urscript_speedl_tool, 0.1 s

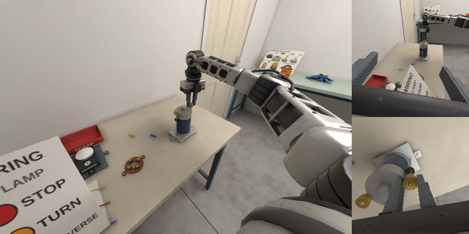R 79 297 530, 0 100 0, 89 0 46, 23. L -417 31 14, 54 18 82, 77 29 -57, 110. Base. Head -29 36. Camera 475, 0 59 81, 100 0 0

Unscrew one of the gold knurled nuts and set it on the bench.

speedl(in_tool([0.000, 0.000, 0.000, 0.00, -0.01, -2.24]), a=5) # right
rq_move(255) # right
speedl(in_tool([0.000, 0.000, 0.000, 0.00, 0.00, 0.00]), a=5) # left
rq_move(0) # left
set_base([0.000, 0.000, 0.00])
set_head([0.00, 0.00])
